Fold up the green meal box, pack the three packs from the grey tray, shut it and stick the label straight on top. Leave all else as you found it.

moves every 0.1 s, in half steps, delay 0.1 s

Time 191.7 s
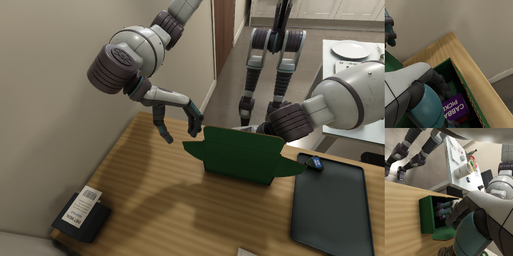C552 R478611334509590457590511541050t521523653i530593654m506594654e464587447 L525654338500600500596500473054t521483653i530408655m506408654e652573360

Lt500506500
Lt500502500
Lt500499500
Li499499500
hold
L500488500
L500466500
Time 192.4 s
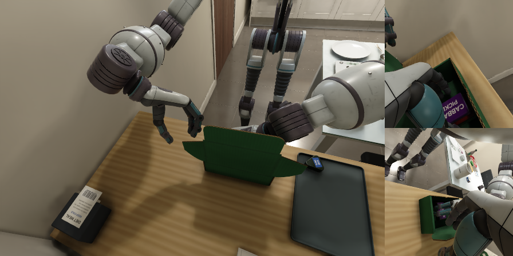C552 R478611334509590457590511541050t521523653i530593654m506594654e464587447 L525654338500600500596500473071t521488653i530396655m506397654e653573360

L501436498
L506410498e521454486
L534412494498498501500e547450488
L575438486496494501500e583460498
L613472479496492501500e614476512
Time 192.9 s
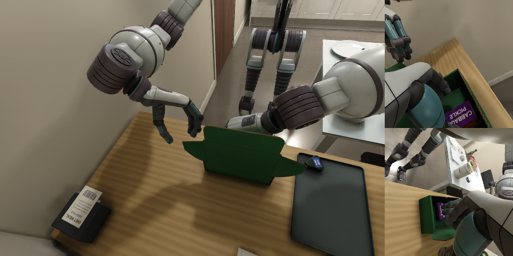C552 R477611334509590457590511541050t521523653i530593654m506594654e464587447 L528636337500600498597500474071t521488653i530396655m506396654e662563358

L632490473495490504500e626484523
L636498474497490503500e626486532
L634500473498488501500e620484538
L632502475502486499500e610484540
L632502473506484498500e602482543
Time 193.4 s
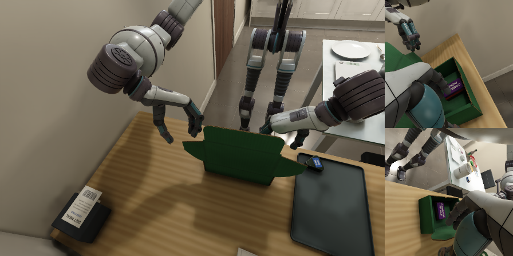C552 R478611334509590457590511541050t521523653i530593654m506594654e464587447 L561634330498600494599501483071t521488653i530396655m506396654e693559366

L626510473508484498500e590486542
L612528475510484497500e570494538
L578546483508488498500
L539554491
L508546498
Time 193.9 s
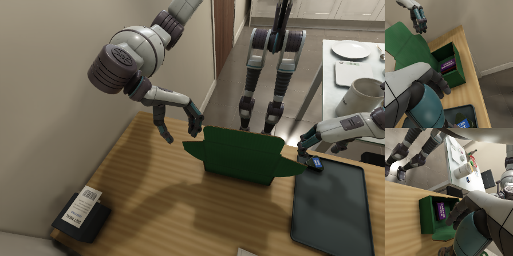C552 R478611334509590457590511541050t521523653i530593654m506594654e464587447 L587640325499600500600501495071t521488653i530396655m506396654e708559374

L496526501
L498504499
hold
hold
hold
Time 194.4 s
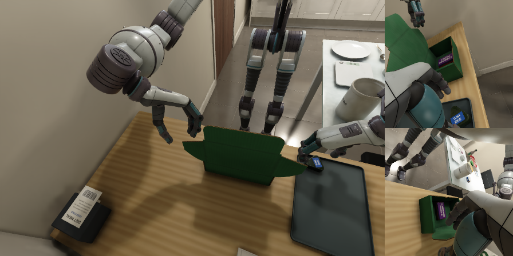C552 R477611334509590457590511541050t521523653i530593654m506594654e464587447 L587644325500600500600500495071t521488653i530396655m506396654e707560374

hold
L504522499500496500500
L510542499500492500500
L513550500
L508538498500496500500
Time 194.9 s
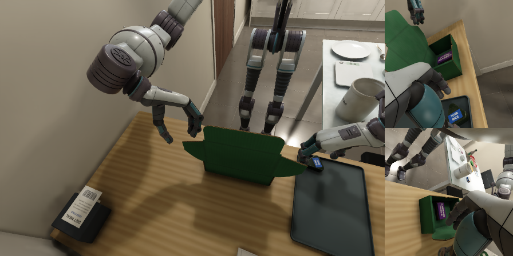C552 R477612334509590457590511541050t521523653i530593654m506594654e464587447 L589650325500600500600500499071t521488653i530396655m506396654e708563375

L502534499e494508500
L498534501
L498522501
hold
hold
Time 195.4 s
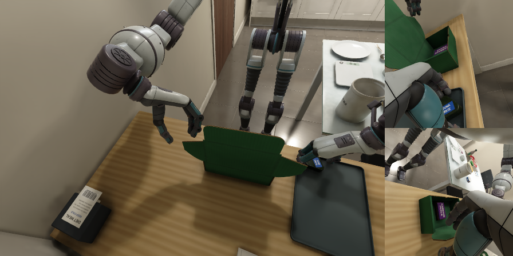C552 R478611334509590457590511541050t521523653i530593654m506594654e464587447 L589657325500600500600500500070t521488653i529398655m506396654e706565375

Li501498500
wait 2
Lt501498500i500501500m500502500
Lt501494500i500505500m500505500
Lt500491500i500508500m500508500
Lt500489500i500510500m500510500
Lt500489500i500511500m500511500
